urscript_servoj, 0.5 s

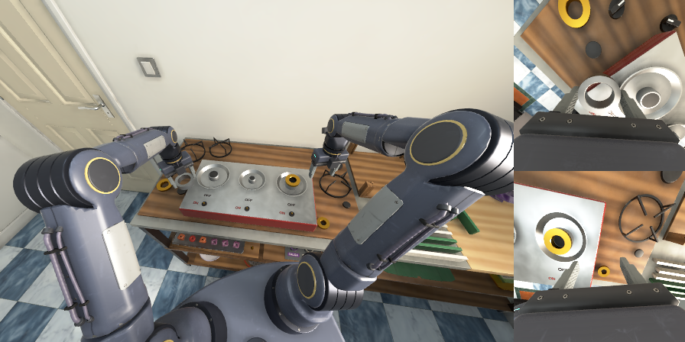R joints 15 10 -10 101 -19 62 -6, 383 -409 1025, 0 0 -100, -18 -98 0, 76. L joints -21 48 -16 72 -9 66 37, 568 124 975, -1 0 -100, 38 -92 -1, 75. Torso joints 534. Base. Head -18 49. Camera 47 -26 1545, 62 -21 -75, -32 -95 0
servoj([0.2599, 0.1663, -0.1678, 1.7616, -0.3302, 1.0831, -0.1083]) # right
rq_move(78) # right
servoj([-0.3741, 0.8317, -0.2753, 1.2585, -0.1583, 1.1447, 0.6421]) # left
rq_move(81) # left
set_torso([0.534])
set_base([0.000, 0.000, 0.0000])
set_head([-0.3220, 0.8523])

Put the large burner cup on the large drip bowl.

servoj([-0.5001, 1.0236, -0.2427, 0.9658, -0.1243, 1.2963, 0.7911]) # left
rq_move(104) # left
set_base([0.000, 0.000, 0.0002])
set_head([-0.3202, 0.8514])
